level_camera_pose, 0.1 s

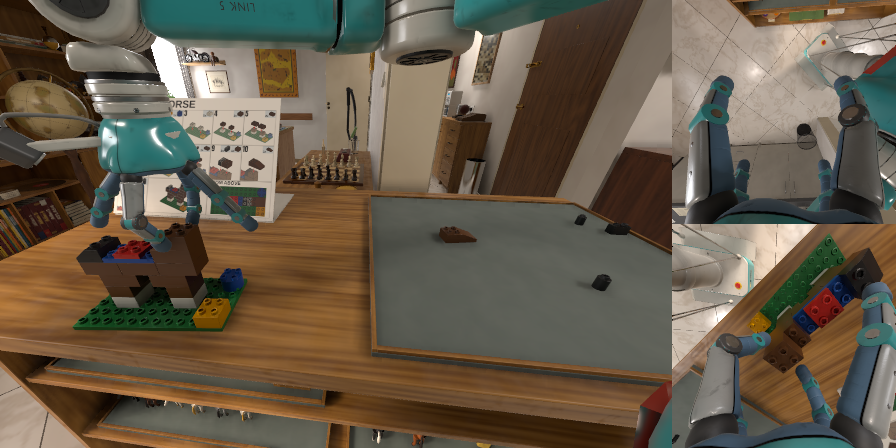R -193 141 257, -1 100 1, 2 -1 100, 44, tips 0 -28 123, 92 0 111, 0 29 123, -91 0 113. L -399 -213 -92, 1 100 0, 82 0 58, 126, tips 0 73 123, 73 0 123, 0 -73 123, -73 0 123. Base. Head -35 28. Camera 1095, 0 46 89, 100 0 0
R452535314499600501502499600044t500500500i500500500m500500500r500500500 L400447227501600500582500558126t500500500i500500500m500500500r500500500 B500500500 E500500

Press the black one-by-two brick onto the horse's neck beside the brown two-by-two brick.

R453529314499600501502499600043i501500499r496500497
